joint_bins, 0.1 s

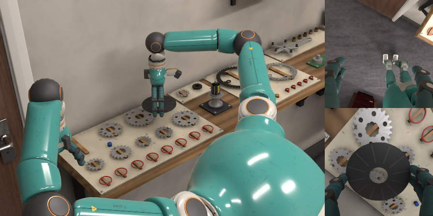R joints 121 93 -87 97 106 -89 -90, 512 -387 930, 1 1 -100, -48 88 1, 117, tips 0 -69 146, 12 66 147, -12 65 147. L joints 159 88 -94 110 -53 105 -33, 399 252 1105, 0 0 -100, 0 -100 0, 126, tips 0 75 145, 12 -74 147, -12 -74 147. Torso joints 371. Base. Camera -331 964 1913, 44 -72 -53, -87 -50 -5

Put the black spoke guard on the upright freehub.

129 139 131 130 129 122 120 208 128 128 128 128 128 128 128 128 128 128 128 128 128 128 128 128 255 128 128 128 128 128 128 128 128 128 128 128 128 128
